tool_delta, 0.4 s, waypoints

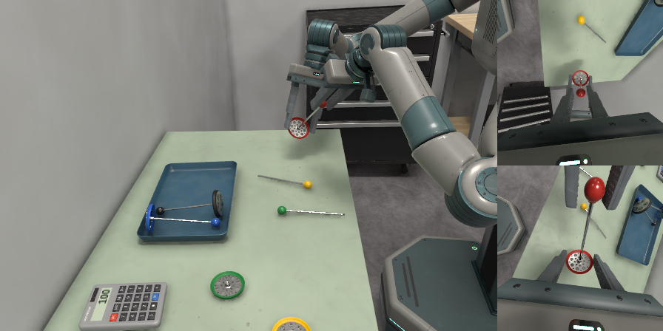R 111 508 1033, -27 92 -29, -94 -32 -13, 66. L 160 409 953, -35 72 60, -93 -21 -29, 33. Camera 609, -4 52 85, 100 7 0

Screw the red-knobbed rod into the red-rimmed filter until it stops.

R500500500500500500490 L500500501500500500467
